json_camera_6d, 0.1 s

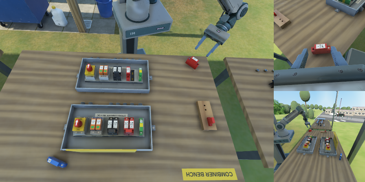R 351 -215 701, -55 77 33, -71 -64 29, 60. Base. Camera 606, 5 -45 -89
{"arm": {"position": [0.351, -0.215, 0.701], "rotation": [-0.429, 0.075, -0.900, -0.713, -0.640, 0.286], "gripper": 0.060}, "base": [0.000, 0.000, 0.000]}

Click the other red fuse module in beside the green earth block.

{"arm": {"position": [0.341, -0.204, 0.709], "rotation": [-0.429, 0.075, -0.900, -0.713, -0.640, 0.286], "gripper": 0.060}, "base": [0.000, 0.000, 0.000]}
